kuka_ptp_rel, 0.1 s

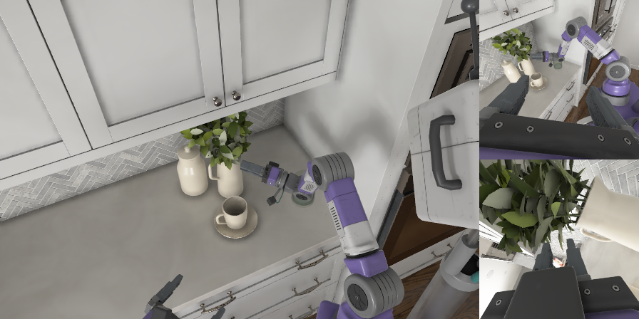R joints 40 41 -19 101 -53 -87 83, 509 -522 239, 98 2 19, 18 -46 -87, 26. L joints 9 8 11 84 47 95 71, 378 85 537, -13 -92 -36, -94 23 -25, 94. Torso joints 334. Camera 151 367 1304, 26 -63 -73, -94 -35 -4

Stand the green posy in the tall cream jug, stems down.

R: PTP_REL {A1 -0.65, A2 -2.08, A3 -0.89, A4 3.02, A5 -0.99, A6 0.56, A7 -1.49}
R: GRIP(43.0)
